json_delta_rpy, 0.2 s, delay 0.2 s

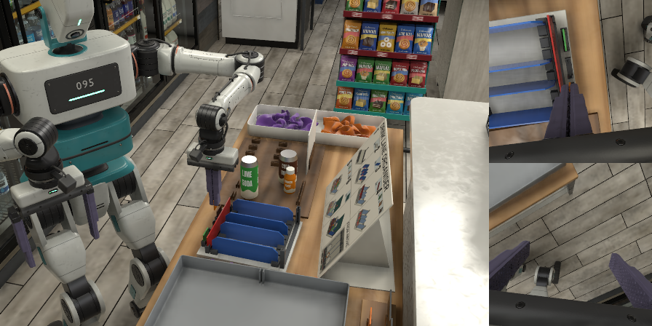R 518 -245 237, 0 0 -100, 0 -100 0, 128. L 432 201 101, -1 1 -100, -82 -57 0, 2. Base. Camera 1419 -470 968, -67 52 -53, 62 78 -1

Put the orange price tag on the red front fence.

{"left": {"position": {"x": 1.5, "y": -3.5, "z": -13.1}, "grip": 0.00}}
